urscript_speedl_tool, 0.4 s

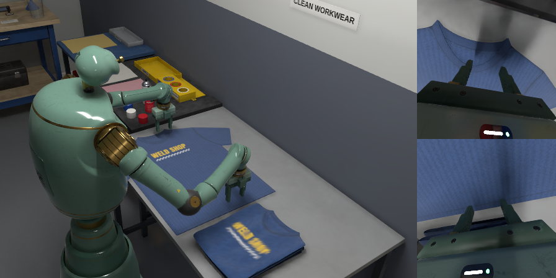R 139 1144 1327, -2 100 -1, 84 2 55, 60. L -198 1139 1839, -2 100 0, 84 2 55, 60. Base. Camera 1194, 1 55 84, 100 -3 0

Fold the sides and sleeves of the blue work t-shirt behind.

speedl(in_tool([-0.003, 0.136, 0.023, 0.00, 0.00, 0.00]), a=5) # right
rq_move(116) # right
speedl(in_tool([0.007, 0.139, 0.026, 0.00, 0.00, 0.00]), a=5) # left
rq_move(116) # left
set_base([0.000, 0.000, 0.000])
